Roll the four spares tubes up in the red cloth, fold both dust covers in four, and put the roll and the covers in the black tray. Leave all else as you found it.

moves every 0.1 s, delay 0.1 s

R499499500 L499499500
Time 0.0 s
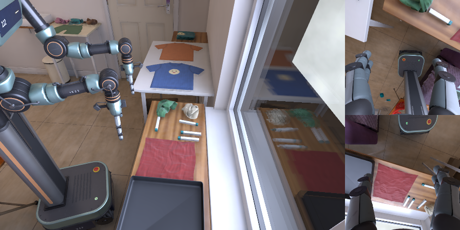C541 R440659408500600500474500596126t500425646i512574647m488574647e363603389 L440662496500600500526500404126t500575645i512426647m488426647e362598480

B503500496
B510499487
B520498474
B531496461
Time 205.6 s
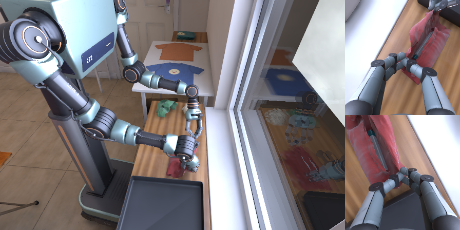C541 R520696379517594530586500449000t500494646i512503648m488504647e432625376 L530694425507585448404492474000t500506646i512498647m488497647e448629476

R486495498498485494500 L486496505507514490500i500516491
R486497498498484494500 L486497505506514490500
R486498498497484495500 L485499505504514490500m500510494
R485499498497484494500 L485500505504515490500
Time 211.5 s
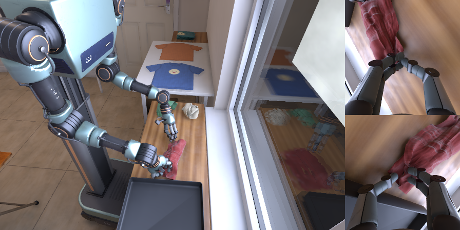C541 R490709381526592528573462557012t500485643i512515645m488515645e401630381 L500707431519585452441549564000t500506643i512496646m488496646e417629478

R499498500t500505499i500495499m500495499 Lt500490495i500509496m500509496
R499495500t500500501i500499501m500499501 Lt500483490i500514493m500514493
R498492499t500489504i500508503m500509503 Lt500490494i500509496m500509496
R498491499 Lt500497499i500503499m500503499
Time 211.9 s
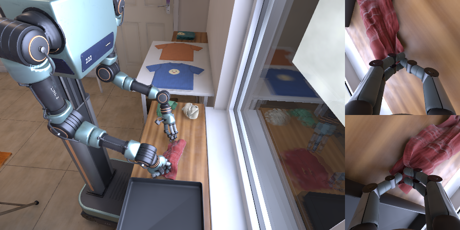C541 R490708380526592528573462557004t500490642i512511645m488511645e401630381 L500707431519586452441549564000t500503641i512498645m488498645e417629478

R498494500 Lt500504502i500498501m500498501
Li500498501m500498501
Ri500502500
Ri500501500
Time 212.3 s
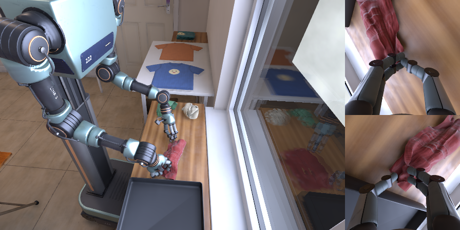C541 R490706380526592528573462557021t500480645i512519647m488519647e400630381 L500707431519586452441549564000t500506643i512496646m488496646e417629478

R499499500t500496500i500505500m500505500
R499494499t500487500i500513500m500513500 L499495501t500507502i500493501m500493501
R499487499t500480500i500520500m500520500 L499489502t500519503i500482502m500482502
R499480499t500480500i500520500m500520500 L498483503t500524502i500476501m500476501
R499476499 L498480504t500519500
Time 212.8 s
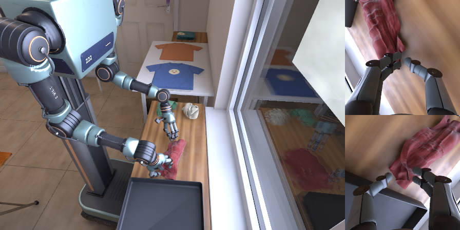C541 R490701380527592528573462557056t500462645i512536647m488536647e399630382 L500703431519586452441549564022t500521645i512482648m488482648e415628479

R499479498 L498481504
R499485498 L498483504t500503500m500495499
R499490497 L498484504
R499493497 L499485505
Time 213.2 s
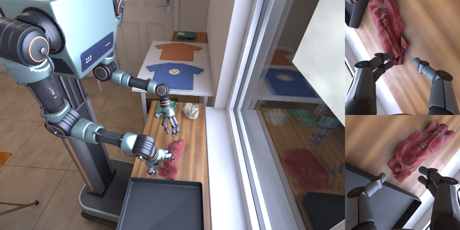C541 R490694379526592528573462557069t500456645i512542647m488543647e398629382 L500694434519586452441549564042t500531645i512471647m488471647e413628479

R499494497500502501500 L499486505t500499500
R499495498500503501500 L498487505501500501500m500501500
R500495498500503501500 L498487504501499501500
R500495497499504501500 L499487504501499501500t500499500i500501499
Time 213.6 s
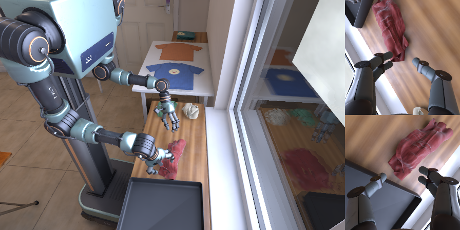C541 R490692377526593527576463554069t500456645i512543647m488543647e398630382 L499689436518586453440548564042t500530645i512471647m488472647e412627480

R500495497499505502500 L499487504
R499496497500505502500 L499487505501499501500
R500496497500506502500 L499487505501499502500
R500496497500507502500 L499487505501499502500
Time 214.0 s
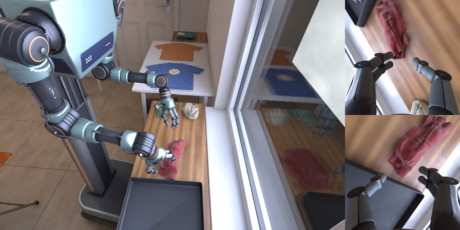C541 R490691376525593525580465548069t500456645i512543647m488543647e398630382 L499684437517587454438546564040t500529645i512472646m488472647e411627481

R500496497500507503500 L499488505502499502500
R500496496499508503500 L499488505502499502500
R500496496499509503500 L499488504502499502500
R500497496499509503500 L499489505502499502500
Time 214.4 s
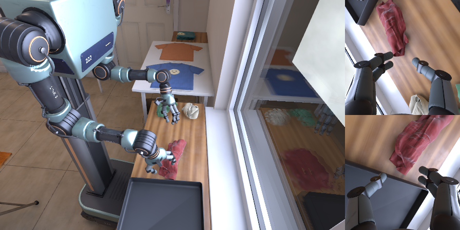C541 R490689374524595521587469538069t500456645i512543647m488543647e399629383 L499679440515589457436542564040t500529645i512472646m488472647e412628481

R500497496499509504500 L499490505502499503500
R500497497500510504500 L499490505502499503500
R500498496500511504500 L499490505502498503500
R500498496499512505500 L499491505503498503500
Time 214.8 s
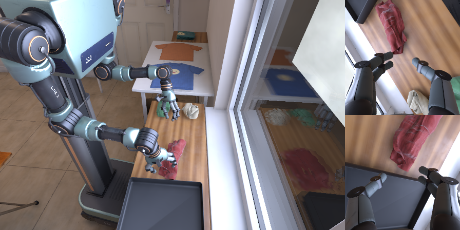C541 R490689372521596517594476522069t500456645i512543647m488543647e401629384 L499675442512591461432536564040t500529645i512472646m488472647e414628481

R500497496499513505500 L499491505503499503500
R501497496499513504500 L499491505503499503500
R501498495499513505500 L499493505503498504500
R500498495499514506500 L499494505503498504500
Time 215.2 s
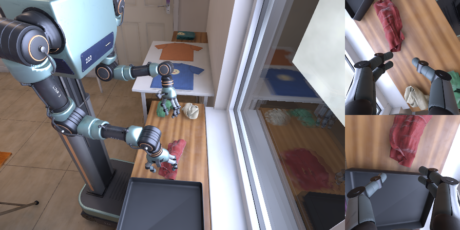C541 R491688370517598512598483506069t500456645i512543647m488543647e404629384 L499672444509593465430531564040t500529645i512472646m488472647e417629480

R501498495499515505500 L500494505503498504500
R501498495499515505500 L500494506503498504500
R501499495499515506500 L499495506503498504500
R501498495499516506500 L499496505504498504500
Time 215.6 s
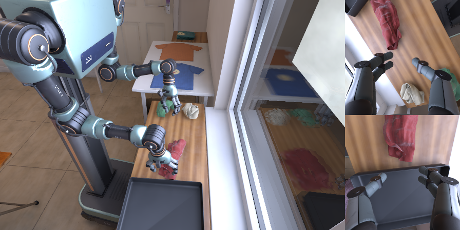C541 R491688368510599508598491483069t500456645i512543647m488543647e408629384 L499670447504595469426523563040t500529645i512472646m488472647e420629480

R501498494499517506500 L500497505504498505500
R501499494499517506500 L500497505504498505500
R501499495499513505500 L500498504503498504500
R500499497500510504500 L499499503502498502500
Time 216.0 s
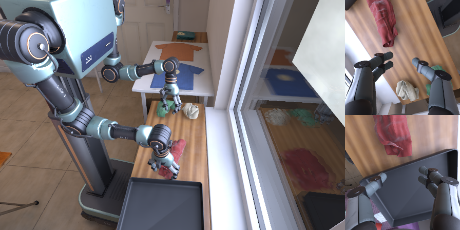C541 R492687365503600505591500459069t500456645i512543647m488543647e413629383 L499669449498597475423514562040t500529645i512472646m488472647e424630479

R499499499500505502500 L499499502501499501500
hold
R499499500500500500500
hold
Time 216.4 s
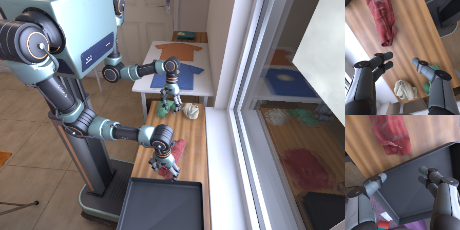C541 R492687365501600505590501456069t500456645i512543647m488543647e414629382 L499669449498597476422513561040t500529645i512472646m488472647e425630479

B500501501
B499510508
B498525521
B496539533
B495548540
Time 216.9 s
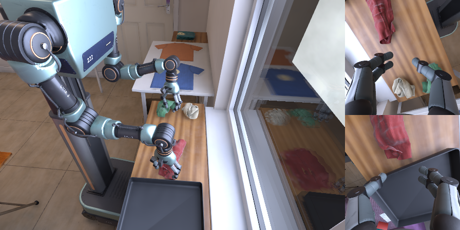C541 R495688374501600506592501460069t500456645i512543647m488543647e418629392 L499668458499597477420513558040t500529645i512472646m488472647e423630490

B495548540
B496540534
B497524521
hold
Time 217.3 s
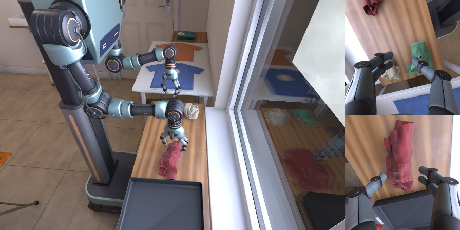C541 R504687407500600504595501470069t500456645i512543647m488543647e424629411 L498669492501597475414514549040t500529645i512472646m488472647e419630509

hold
hold
hold
hold
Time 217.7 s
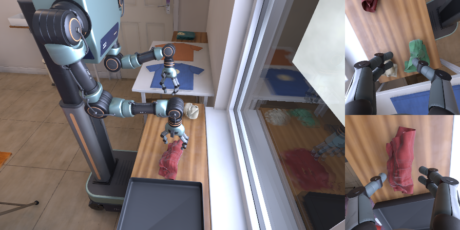C541 R504688404501600506596501471069t500456645i512543647m488543647e424629410 L498668488501597476414513548040t500529645i512472646m488472647e419630508

hold
hold
hold
hold
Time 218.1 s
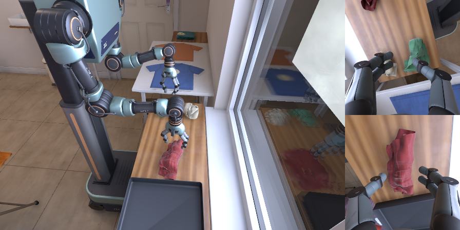C541 R504687407501600505596501471069t500456645i512543647m488543647e424629411 L498669491501597476414513548040t500529645i512472646m488472647e419630509

hold
R499507501t500497500i500503500m500503500
R499515501500501500500
R499523500500502500500i500503500m500503500
